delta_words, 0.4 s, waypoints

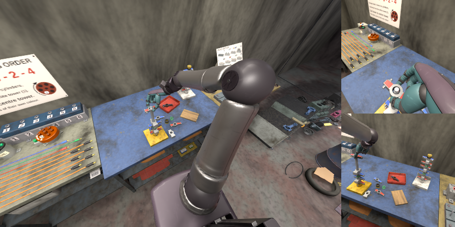R -109 495 481, -29 87 -41, -81 0 58, 12, tips 15 29 124, 15 67 125, 6 45 63, -10 43 56, -22 41 51. Base. Head -19 48. Camera 1639, 0 75 66, 100 0 0

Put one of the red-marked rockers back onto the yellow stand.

R right 1 down 78 tipaway 0 close 12t502522493i503479493m500499501r500500500l501499501 B500500500 E500500
